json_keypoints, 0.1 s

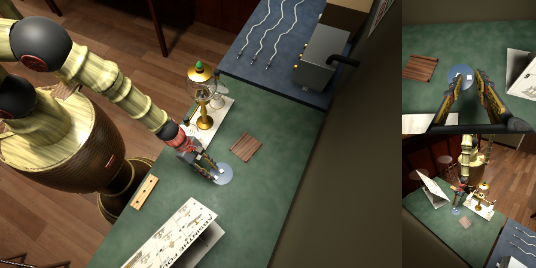R 593 132 930, 60 -6 -79, -10 -100 1, 36. Base. Camera 727 -133 1862, -23 39 -89, 92 40 -6
{"arm": {"points": [520.9, 139.4, 1025.0, 596.1, 159.4, 929.5, 590.7, 103.8, 929.9]}, "base": [0.0, 0.0, 0.000]}

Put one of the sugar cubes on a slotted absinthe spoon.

{"arm": {"points": [523.5, 139.3, 1017.6, 598.3, 155.3, 922.1, 593.7, 107.7, 922.5]}}
